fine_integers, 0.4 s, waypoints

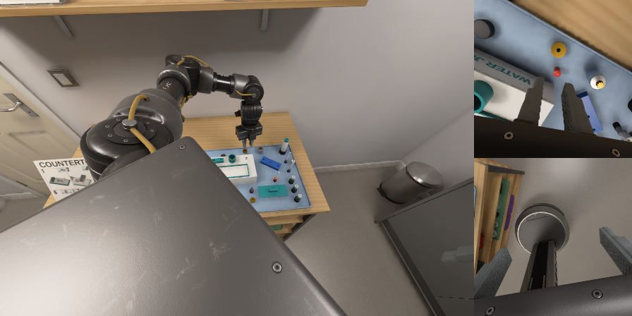R 409 -206 392, 0 0 -100, 0 -100 0, 110. L 474 449 100, 0 1 -100, 95 -30 0, 23. Base. Head 52 54. Camera 96 57 733, 37 46 -81, 78 -62 0
40860,-20648,39250,31413,-27,9,11000,47376,44928,10017,-25321,-18499,-26,2347,0,0,0,8995,9401

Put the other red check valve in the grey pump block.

40813,-20619,39263,31411,-35,5,11000,47977,44039,8794,-25364,-18550,-42,2347,14,2,0,8977,9402
